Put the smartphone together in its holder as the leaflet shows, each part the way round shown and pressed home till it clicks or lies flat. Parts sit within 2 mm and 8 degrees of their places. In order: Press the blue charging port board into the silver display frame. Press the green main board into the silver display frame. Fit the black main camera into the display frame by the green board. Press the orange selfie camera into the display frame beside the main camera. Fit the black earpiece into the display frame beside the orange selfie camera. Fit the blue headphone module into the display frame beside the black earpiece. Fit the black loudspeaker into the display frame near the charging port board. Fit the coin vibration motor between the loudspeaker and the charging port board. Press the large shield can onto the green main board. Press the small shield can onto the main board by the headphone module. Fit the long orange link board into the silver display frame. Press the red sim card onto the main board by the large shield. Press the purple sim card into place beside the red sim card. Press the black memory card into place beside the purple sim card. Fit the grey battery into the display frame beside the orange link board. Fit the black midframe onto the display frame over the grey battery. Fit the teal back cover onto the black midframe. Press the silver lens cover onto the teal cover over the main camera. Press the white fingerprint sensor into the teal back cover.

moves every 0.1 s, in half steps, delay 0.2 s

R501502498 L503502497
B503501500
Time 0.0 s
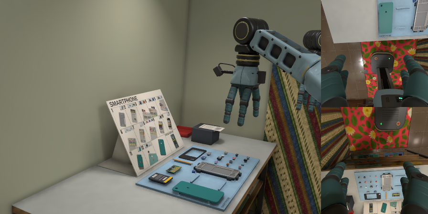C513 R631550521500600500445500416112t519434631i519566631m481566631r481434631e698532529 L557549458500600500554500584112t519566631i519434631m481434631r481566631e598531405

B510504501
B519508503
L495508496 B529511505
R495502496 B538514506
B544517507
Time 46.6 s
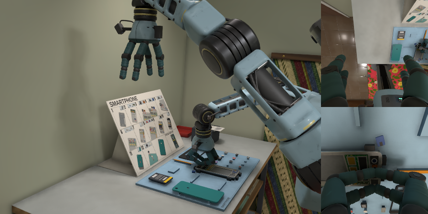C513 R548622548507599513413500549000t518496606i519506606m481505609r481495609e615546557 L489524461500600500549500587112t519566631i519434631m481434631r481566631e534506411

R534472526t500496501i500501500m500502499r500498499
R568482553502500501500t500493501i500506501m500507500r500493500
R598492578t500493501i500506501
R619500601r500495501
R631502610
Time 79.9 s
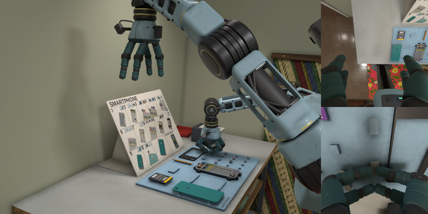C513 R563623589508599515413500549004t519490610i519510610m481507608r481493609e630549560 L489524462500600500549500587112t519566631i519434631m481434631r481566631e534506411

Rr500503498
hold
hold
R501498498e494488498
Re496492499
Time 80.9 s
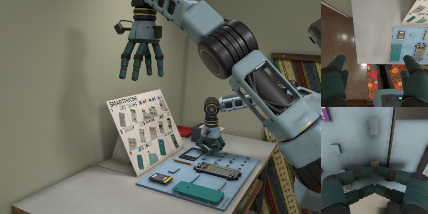C513 R563621588508599515413500549004t519491609i519511610m481506608r481494608e630548560 L489524462500600500549500587112t519566631i519434631m481434631r481566631e534506410

R468482370
R462492343e464482494
R459496332e451478490
R463500346 Le500504508
R470502366
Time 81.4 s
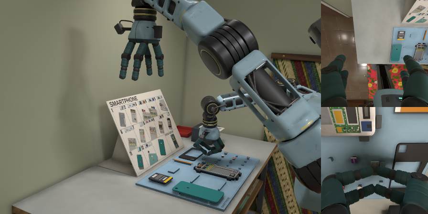C513 R556618564508598516413499549004t519491609i519511610m481506608r481494608e626545559 L489524462500600500549500587112t519566631i519434631m481434631r481566631e534506411

R478506402
R486510432
R492510462
hold
hold
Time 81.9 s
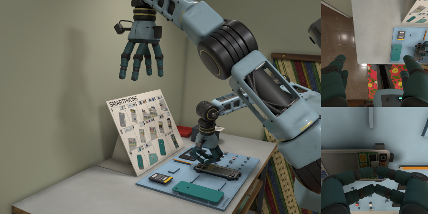C513 R551619544508598515413500549004t519491609i519511610m481506608r481494608e617543557 L489524461500600500549500587112t519566631i519434631m481434631r481566631e534506410

hold
hold
R503506497498502499500
R505510495498504499500
R505512495
R503510497t500503499i500495497m500498499r500502499
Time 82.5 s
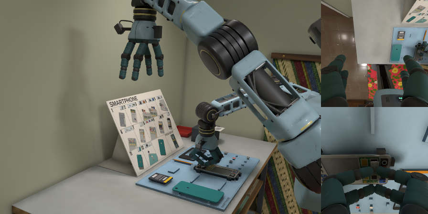C513 R551620543509599514413501550004t519491609i519511610m481506608r481494608e617544557 L489524461500600500549500587112t519566631i519434631m481434631r481566631e534506410

Rt500501500i500498499m500499500r500501500
R501504498t500499500i500501500m500501500r500499500
Rt500496500i500504500m500503500r500497500
Rt500495500i500505500m500505500r500495500
Ri500503500m500505500r500494500
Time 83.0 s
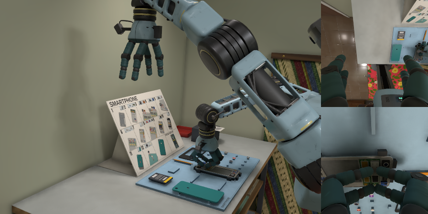C513 R552621543509599514414501551006t519489609i519512610m481508608r481492609e617544557 L489524462500600500549500587112t519566631i519434631m481434631r481566631e534506410

Rm500504500
Ri500501500
R501502498502500501500
hold
hold
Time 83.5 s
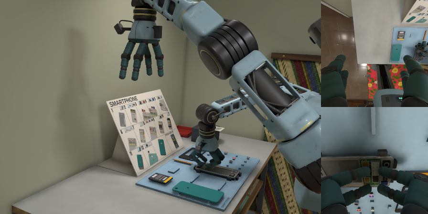C513 R552621543509599514414501550012t519486610i519514609m481513608r481487609e617544557 L489524462500600500549500587112t519566631i519434631m481434631r481566631e534506410

hold
R503498503
R504496507t500506499i500495500m500496500r500504500
R504494507m500496501
Rt500505500i500495500m500496501r500504501
Rt500505500i500495500m500496501r500504501
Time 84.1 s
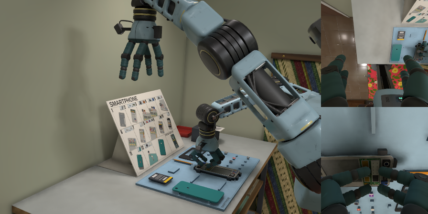C513 R552620544509599514414500550008t519489609i519512609m481511608r481488609e617544557 L489524462500600500549500587112t519566631i519434631m481434631r481566631e534506410

R502502499t500505500i500495500m500495500r500505500
R502504499t500502500i500497500m500497500r500503500
R502508499t500502499i500497498m500497498r500503498
R501512498i500496498m500497498r500503498
R501516498
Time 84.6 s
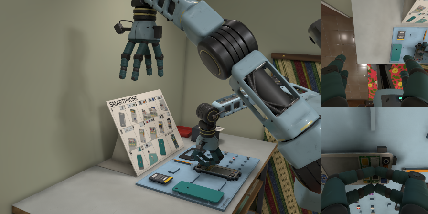C513 R552620545509599515414500550000t519494610i519507610m481507610r481493610e618544557 L489524462500600500549500587112t519566631i519434631m481434631r481566631e534506410

R501520498t500503498i500496497m500496497r500504497
R501522498t500505497i500493495m500493495r500507495
Rt500506496i500491494m500491493r500509493
hold
R502516499501500498500
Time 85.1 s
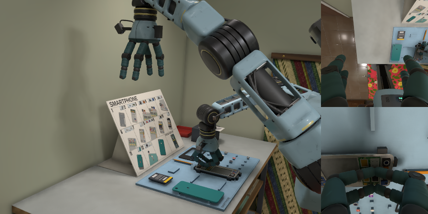C513 R552622545508599514414500551000t519495607i519506607m481505609r481494609e618545557 L490524461500600500549500587112t519566631i519434631m481434631r481566631e534506411

hold
hold
R502496499
R504480501
R511474513t500501500i500495498m500496496r500505496
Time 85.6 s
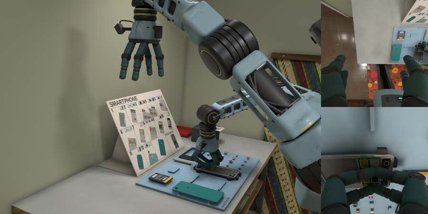C513 R552622544508599513414500550000t519496607i519506607m481505608r481494608e618545557 L489524461500600500549500587112t519566631i519434631m481434631r481566631e534506411

R524476532t500495501i500502500m500503499r500497499
R547484568t500491501i500507501m500508501r500492501
R567494600i500508501m500508501
R580500627
R588502637502498499500
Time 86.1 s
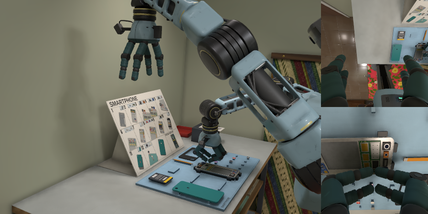C513 R558618554508599514414500550007t519488609i519511609m481511609r481489609e627545559 L489524461500600500549500587112t519566631i519434631m481434631r481566631e534506410

R591500640502498499500
R590500636
R579500623e558508494
R568502603
R549502574502498499500
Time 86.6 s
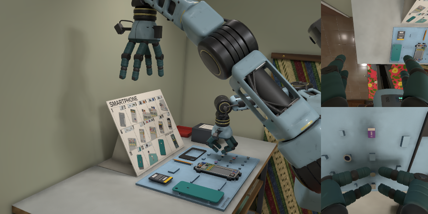C513 R576618582508599514413500550012t519486609i519514609m481514609r481486609e645549559 L489524462500600500549500587112t519566631i519434631m481434631r481566631e534506410

R534504549
R518502526
hold
hold
hold
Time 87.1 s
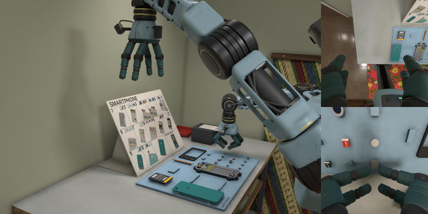C513 R583618593508599514413500549012t519486609i519514609m481514609r481486609e649550558 L489524462500600500549500587112t519566631i519434631m481434631r481566631e534506410

hold
R501510498
R502520501
R502524501
R502524501
R500518500
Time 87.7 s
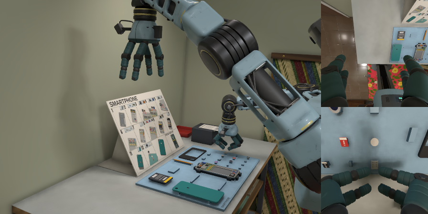C513 R583621593509599515413501549012t519486609i519514609m481514609r481486609e648550559 L489524462500600500549500587112t519566631i519434631m481434631r481566631e534506410

R501512498
hold
hold
hold
Rt500505500i500495500m500495500r500505500
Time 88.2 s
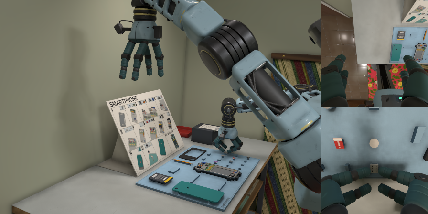C513 R583623594509599515413500549012t519486609i519514609m481514609r481486609e648551559 L489524462500600500549500587112t519566631i519434631m481434631r481566631e534506410

hold
Rt500505500i500495500m500495500r500505500
Rt500505500i500495500m500495500r500505500
Rt500500499i500500499m500495500r500505500
Rt500501499i500498498m500499499r500501499
Rt500503497i500495496m500498497r500502497
